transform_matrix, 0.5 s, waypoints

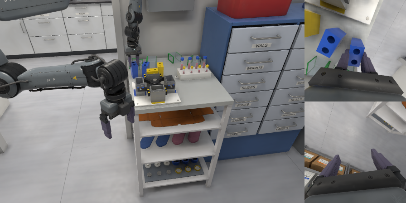R 463 14 176, 0 0 -100, 0 100 0, 94. L 11 510 86, -1 0 -100, -54 -84 1, 36. Base. Camera 915 -310 679, -54 60 -59, 74 67 -1
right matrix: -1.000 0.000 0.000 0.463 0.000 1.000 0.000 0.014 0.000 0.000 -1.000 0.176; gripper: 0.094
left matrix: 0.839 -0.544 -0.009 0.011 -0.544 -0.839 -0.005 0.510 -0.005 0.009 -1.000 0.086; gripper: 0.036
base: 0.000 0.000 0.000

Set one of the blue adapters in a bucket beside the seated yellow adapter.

right matrix: -1.000 -0.001 0.000 0.463 -0.001 1.000 0.000 0.014 0.000 0.000 -1.000 0.176
left matrix: 0.839 -0.544 -0.009 0.012 -0.544 -0.839 -0.003 0.510 -0.006 0.007 -1.000 0.158; gripper: 0.000
